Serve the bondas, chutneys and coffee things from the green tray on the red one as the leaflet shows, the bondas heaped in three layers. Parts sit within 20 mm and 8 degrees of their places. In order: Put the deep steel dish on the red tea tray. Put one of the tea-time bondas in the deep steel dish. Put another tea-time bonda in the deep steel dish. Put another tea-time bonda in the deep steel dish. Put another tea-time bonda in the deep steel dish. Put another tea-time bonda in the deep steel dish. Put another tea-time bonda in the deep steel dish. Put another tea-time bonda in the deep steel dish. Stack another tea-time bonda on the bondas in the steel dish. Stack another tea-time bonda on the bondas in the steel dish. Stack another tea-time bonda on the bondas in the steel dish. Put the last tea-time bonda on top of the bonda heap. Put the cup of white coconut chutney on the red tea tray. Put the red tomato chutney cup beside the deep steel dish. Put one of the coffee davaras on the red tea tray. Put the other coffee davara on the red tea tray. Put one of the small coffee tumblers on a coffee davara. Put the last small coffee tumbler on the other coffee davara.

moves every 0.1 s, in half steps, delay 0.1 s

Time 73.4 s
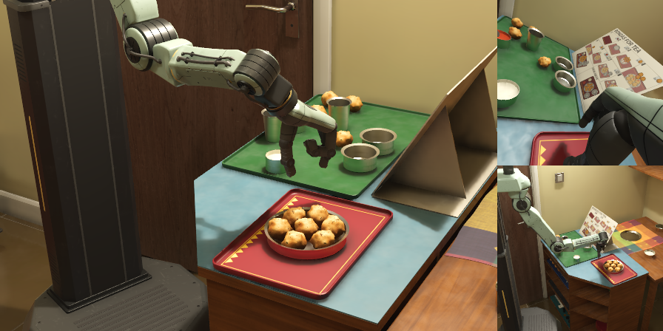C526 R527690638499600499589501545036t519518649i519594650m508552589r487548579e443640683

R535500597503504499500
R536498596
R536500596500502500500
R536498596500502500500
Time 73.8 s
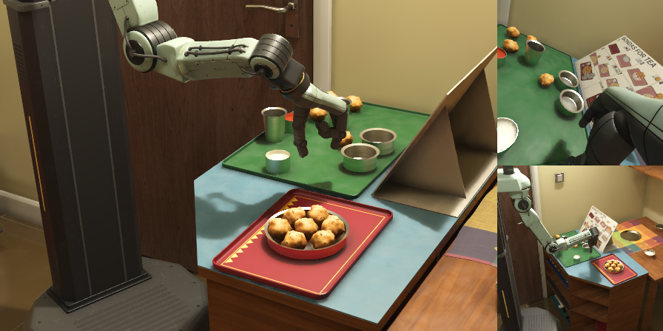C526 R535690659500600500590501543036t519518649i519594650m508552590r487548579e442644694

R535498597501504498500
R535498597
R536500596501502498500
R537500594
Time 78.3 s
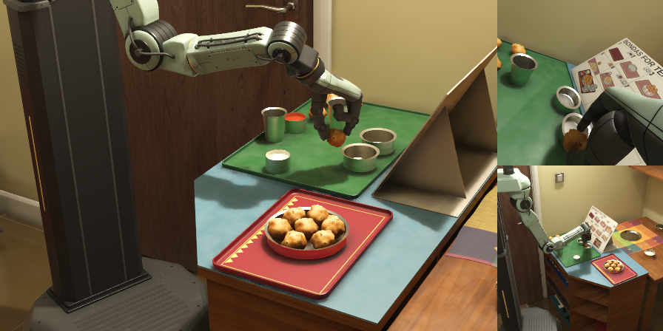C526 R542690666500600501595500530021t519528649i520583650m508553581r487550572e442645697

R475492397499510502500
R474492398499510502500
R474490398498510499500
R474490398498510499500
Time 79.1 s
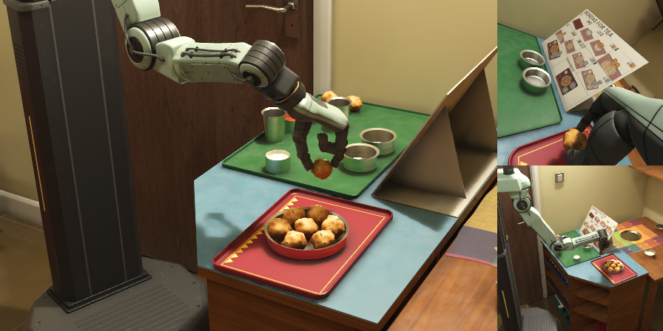C526 R530686619500600501599500515020t521528648i520583650m508553581r487550572e445637676

R473492400500508500500
R473494400500508500500
R476498404497508501500t499504500
R479510415497506501500
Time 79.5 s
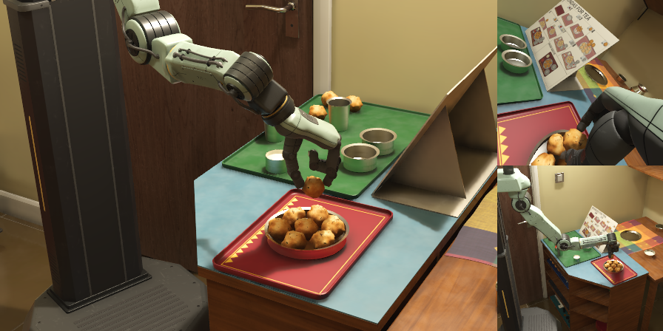C526 R525686598500600501600500509020t520528649i520583650m508553581r487550572e447628662

R483522433498506499500
R489534459
R495540481
R500534496
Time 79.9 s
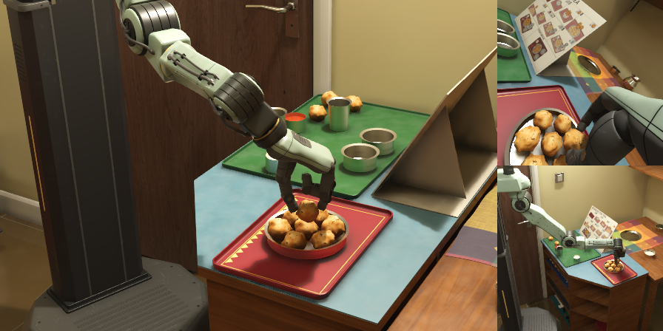C526 R523693590500600501600500507020t520528649i520583650m508553581r487550572e448621654

R503524499
R502512501
hold
hold
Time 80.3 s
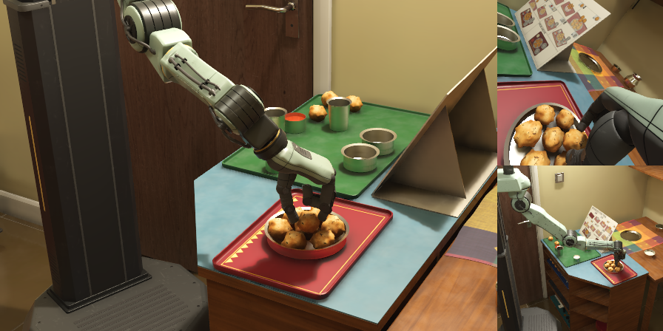C526 R523696589500600500600500507020t520529649i520583650m508553581r487550572e449620653

hold
R500502500t501503499
Rt500501500i500499500
Rt500499500i500501500
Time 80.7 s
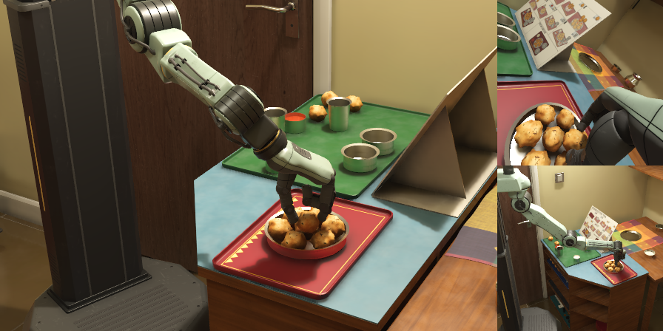C526 R523696589500600500600500507020t520528649i520583650m508553581r487550572e449620653

hold
R500494500t500499500i500501500
R500488500t500499500i500501500
R501476503t500497500i500503500
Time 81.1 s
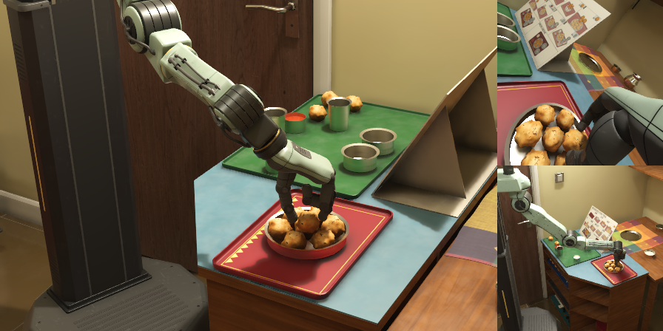C526 R523695589500600500600500507022t519527649i520584650m508553582r487550572e448621654

R501466507t500493500i500507500m500500503r500499503
R507458525t500491500i499509500m500499505r500499505
R511456545m500499506r500499506
R517466567m500500505
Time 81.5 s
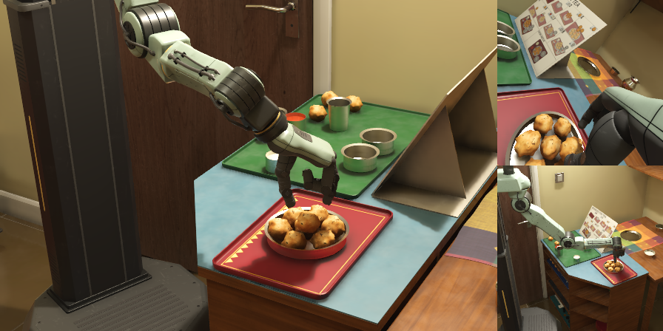C526 R524686595500600500600500507035t519519649i519593650m508552586r487549577e447626659

R522480588r500500503
R526492602502498501500
R526498604
R527502607
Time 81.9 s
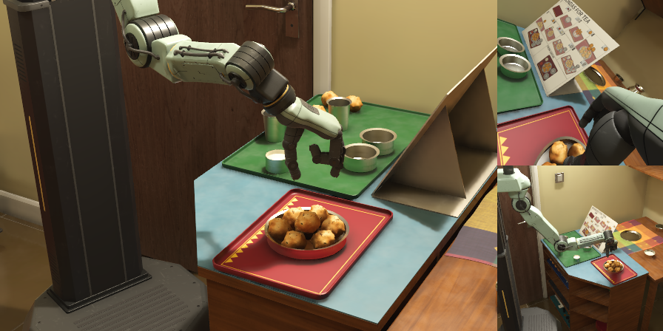C526 R529683616500600500600500508037t519518649i519594650m508553589r487549580e445636674

R526502604
R526500604500498500500
R526500604
R526500604
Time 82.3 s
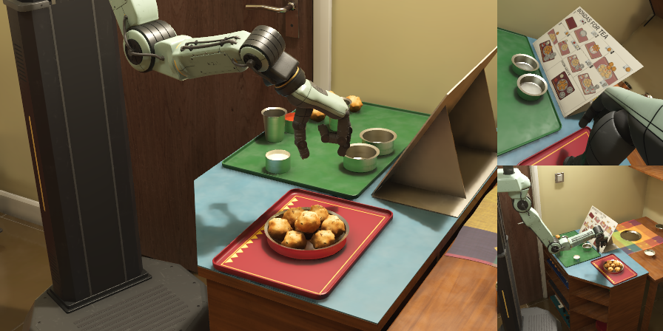C526 R535683639500600499600500508037t519518649i519594650m508553589r487549580e442642688

R525502603503498499500
R525502603
R526500604
R526500604500498500500
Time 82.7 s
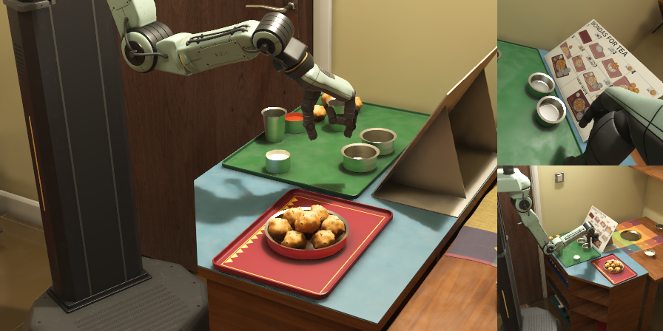C526 R541683663500600500600500509037t519518649i519594650m508553589r487549580e439646698

R526500604
R525500603
R526500602503498499500
R525500603
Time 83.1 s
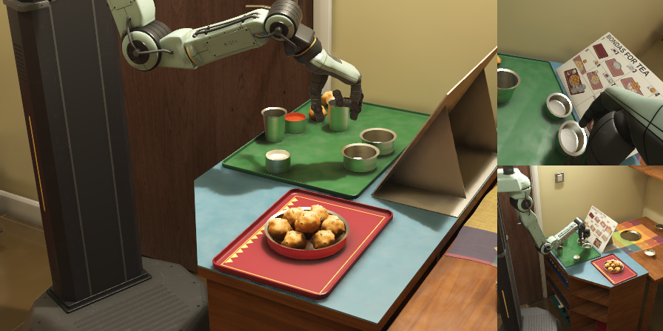C526 R547683686500600500599500510037t519518649i519594650m508553589r487549580e439647706

R526500604
R526500604500498500500
R527500602
R526498602
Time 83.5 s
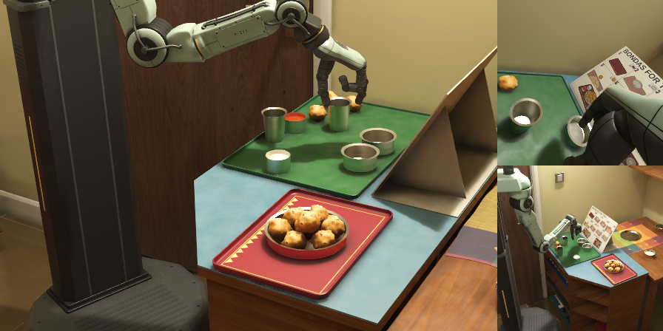C526 R552683709499600499599501511037t519518649i519594650m508553589r487549580e441647712

R525500603
R525500603
R526498604501498498500
R526500604
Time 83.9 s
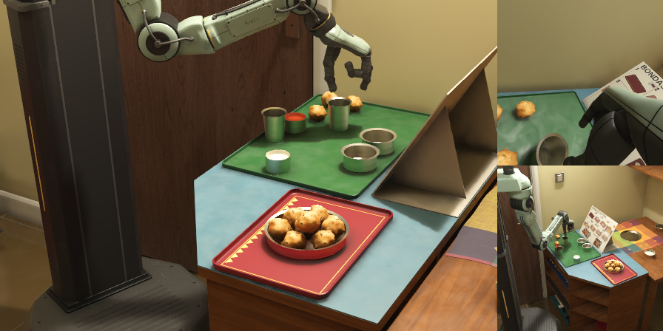C526 R558683733500600499599500512037t519518649i519594650m508553589r487549580e445645719

R525504603
R524514596
R521528585
R514540561503498499500
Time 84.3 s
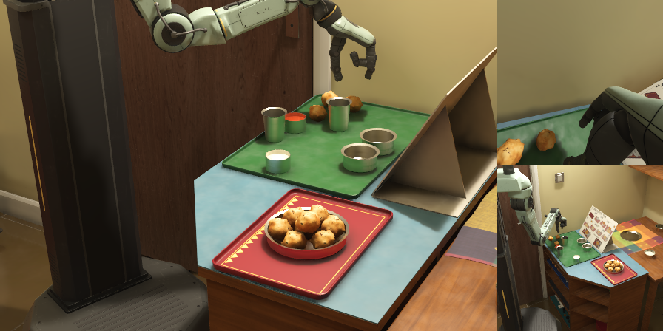C526 R563687754499600499599501512037t519518649i519594650m508553589r487549580e451642726

R507542532
R501532510
hold
hold
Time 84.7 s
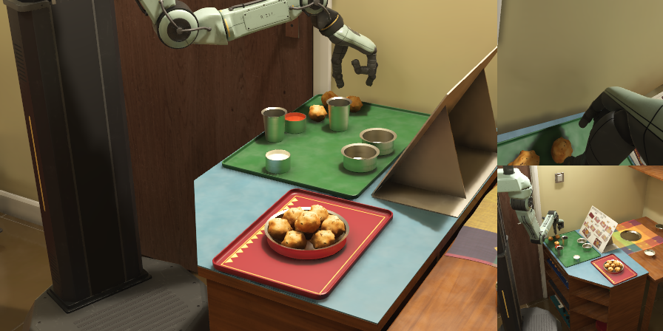C526 R564693759500600500599500513037t519518649i519594650m508553589r487549580e452642728

hold
R500506500t500501500
R500528500t500504500i500496500
R500548500t500505500i500495500
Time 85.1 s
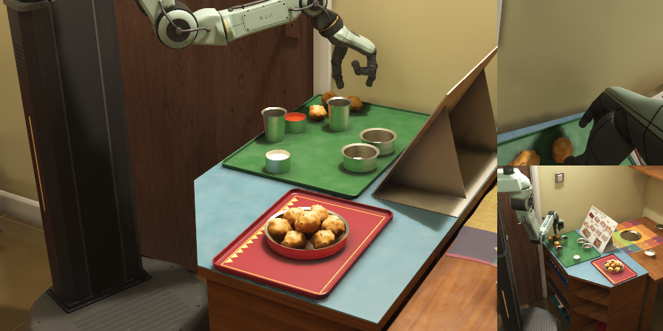C526 R564696759500600501599500513035t519519649i519593650m508553589r487549580e452642728

R500552500t500505500i500495500
R500546500498500499500t500504500i500495500
R498526499t500504500i500495500
R498506499t500504500i500495500
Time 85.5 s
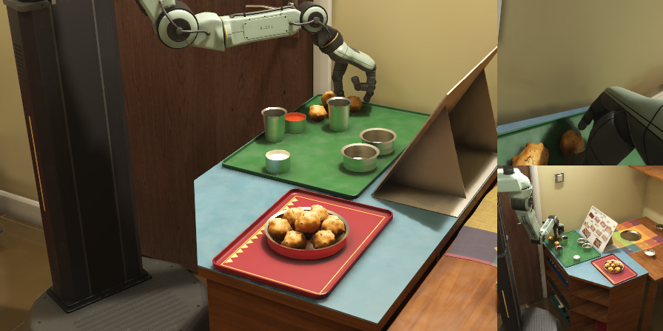C526 R564705759500600500599500513026t519524649i519587650m508553589r487549580e452642728

Rt500504500i501495500
Rt500504500i501495500
Rt500501500i500498500
Rt500504499i500496499m500500498r500500498
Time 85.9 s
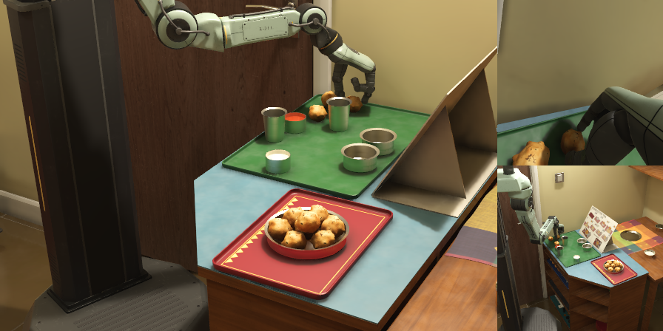C526 R564705759500600500599500513023t520526649i520584650m508553589r487549579e452642728

Rm500500496r500500496
R500500500t501506499i501494499
Rm500500496r500500497
Rm500500496r500500497
R500492500r500501497
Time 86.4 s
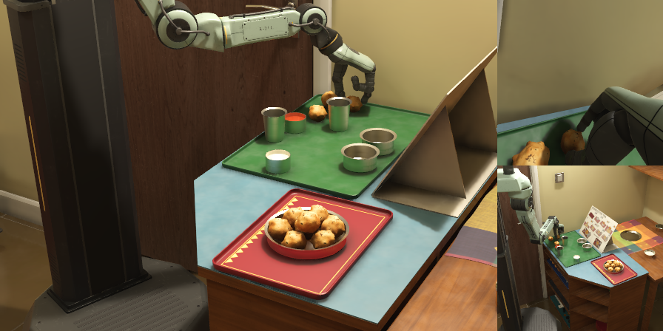C526 R564705759500600500599500513022t520527649i520583650m508553583r487549575e452642728

R500484500
R500474500
R500466500
R500462500
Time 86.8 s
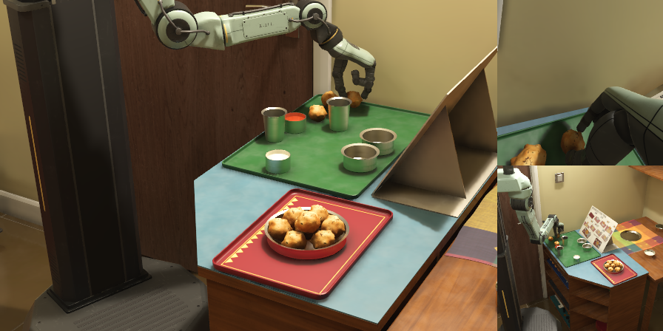C526 R564700759500600500599500513021t520527649i520582650m509553582r487550573e452642728

R500464500
R500476500
hold
hold
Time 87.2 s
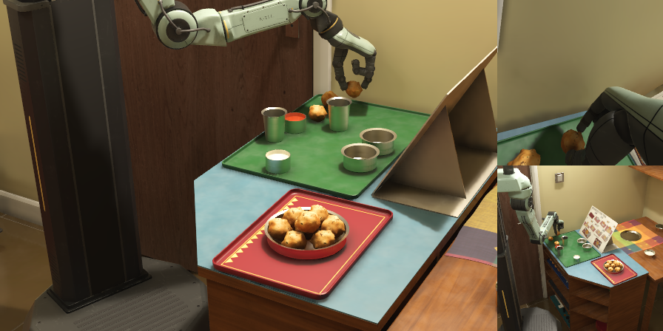C526 R564695759500600500599500513020t520528649i520582650m509553582r487550573e452642728

hold
R499482497
R498462492
R491448475
R483444452
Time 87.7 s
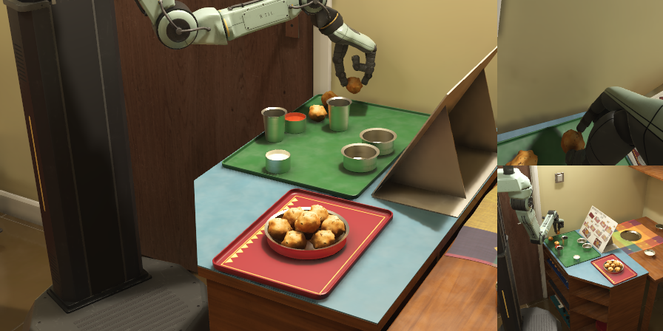C526 R564687756500600500599500513020t520528649i520582650m509553582r487550573e451642727

R478456426500502500500
R473474409
R469490400501502503500
R470498398
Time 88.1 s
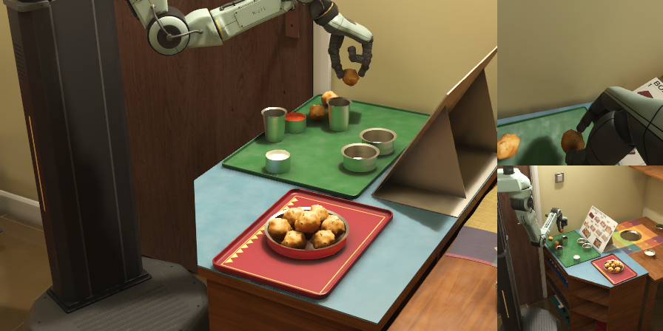C526 R559681740501600500599499512020t520528649i520582650m509553582r487550573e445645720

R470502398499502502500
R468502397
R469500400499502502500
R469500400
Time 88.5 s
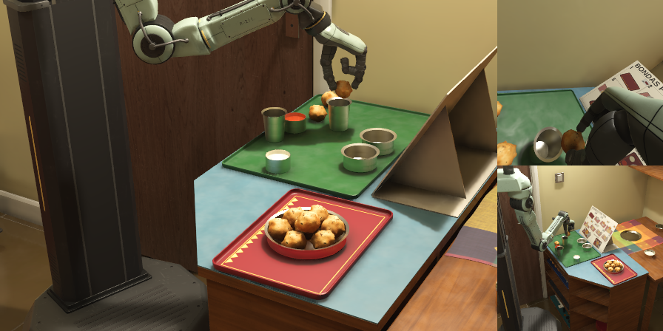C526 R552681717500600500599500510020t520528649i520582650m509553582r487550573e439647714

R469500400500502500500
R469502400500504500500
R469500400
R470498398497502501500
